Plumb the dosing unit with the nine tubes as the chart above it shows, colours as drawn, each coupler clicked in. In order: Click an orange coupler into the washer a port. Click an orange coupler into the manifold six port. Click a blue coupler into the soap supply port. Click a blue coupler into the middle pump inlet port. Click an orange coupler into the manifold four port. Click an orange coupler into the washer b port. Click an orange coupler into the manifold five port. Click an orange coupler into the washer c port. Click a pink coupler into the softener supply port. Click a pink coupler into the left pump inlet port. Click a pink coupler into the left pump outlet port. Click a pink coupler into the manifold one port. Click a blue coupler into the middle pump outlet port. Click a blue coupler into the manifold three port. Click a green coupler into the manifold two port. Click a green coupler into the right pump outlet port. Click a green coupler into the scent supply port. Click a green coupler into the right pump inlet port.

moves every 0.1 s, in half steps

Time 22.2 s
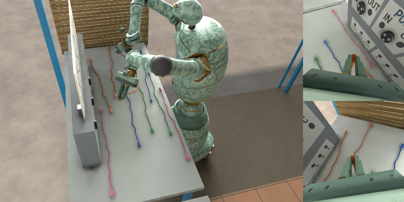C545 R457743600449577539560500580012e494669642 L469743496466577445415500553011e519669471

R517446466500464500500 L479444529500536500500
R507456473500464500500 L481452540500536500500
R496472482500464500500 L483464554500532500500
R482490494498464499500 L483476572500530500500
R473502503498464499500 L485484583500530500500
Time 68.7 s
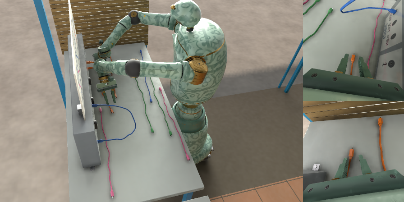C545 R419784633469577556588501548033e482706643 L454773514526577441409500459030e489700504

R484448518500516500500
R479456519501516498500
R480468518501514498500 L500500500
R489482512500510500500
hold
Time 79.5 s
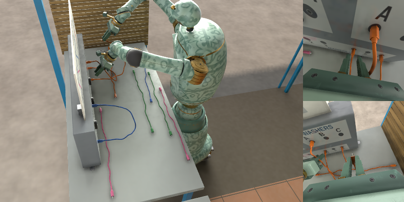C545 R432732617438577485475500597011e509679682 L425759563436575484475500597021e490690512

R502500494 L569418517
R503500475 L569416517500498497500
R505500452500498500500 L568422512500496497503
R507498424 L557436492498490499500
R507500404 L545452471500480500500
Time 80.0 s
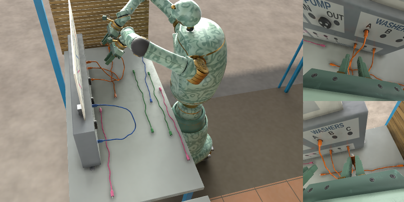C545 R433732604438577484475500597011e504676675 L444737565437575480469500595024e496673510

R498504403 L532470449501470498500
R486510416 L524484431500466497503
R470522439 L522490425498462499500
R456528461497498500500 L522490425498460499500
R461522479 L521490426500460497500
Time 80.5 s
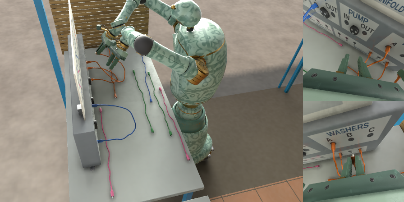C545 R426738586438577483474500597011e493677658 L450733546448576461440500580027e500666504

R474514491499500502500 L521490426501462498500
R488506499 L520492433500466500500
L518492444498470499503
L512494467498480499500
L506498482500490500500
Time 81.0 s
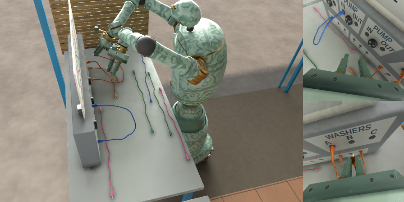C545 R423739586438577483474500597011e491679656 L454732532460577449421500562030e503663498

hold
hold
L502498501
hold
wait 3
R507492505
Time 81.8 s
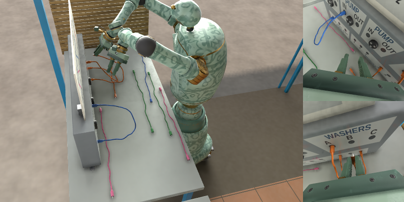C545 R423739586438577483474500597011e491679656 L454732531461577449421500561030e503663497

R511488513
R508496533
R502508553
R491522567
R485538573
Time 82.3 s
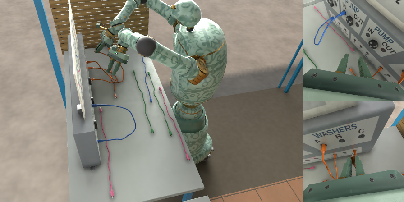C545 R424740597438576483474500597011e495681665 L454732531461577449421500561030e503663497

R488554562
R491566543
R495578521
R497588508
R502592501
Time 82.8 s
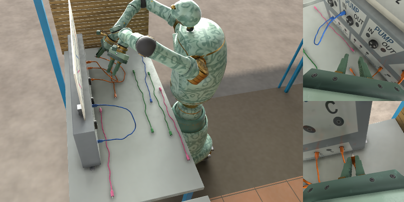C545 R421760607438577484474500597011e494692671 L454732531461577449421500561030e503663497

R503590500
R503582500
R503570500
R500554500
R501538498
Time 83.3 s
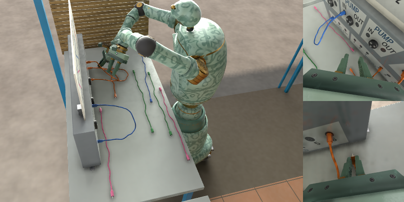C545 R421780607438577484475500597011e491705668 L454732531461577449421500561030e503663497

R503524500
R502514501
R502508501
hold
hold
R500500500
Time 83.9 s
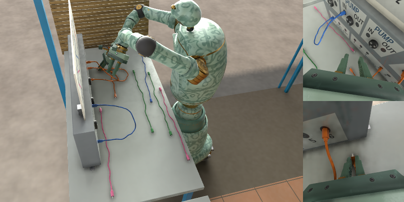C545 R421785607438576484474500597011e491707668 L454732531461577449421500561030e503663497

hold
hold
hold
R502502501500500500510
R502502501500500500506
hold
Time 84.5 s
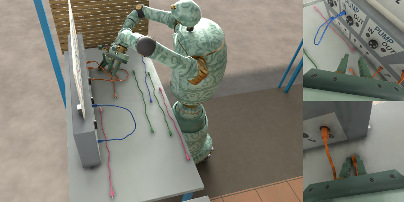C545 R421785607438577484474500597017e491708668 L454732531461577449421500561030e503663498

hold
hold
hold
hold
R509500501500500500497
R515502503
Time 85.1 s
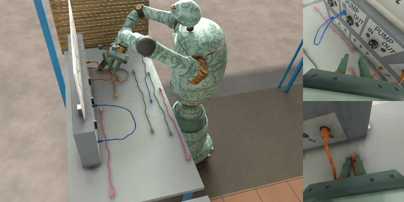C545 R422785607438577484474500597014e491707668 L454732531461577449421500561030e503663497

R512502504500502500500
R504500501
hold
R501498498500500500486
hold
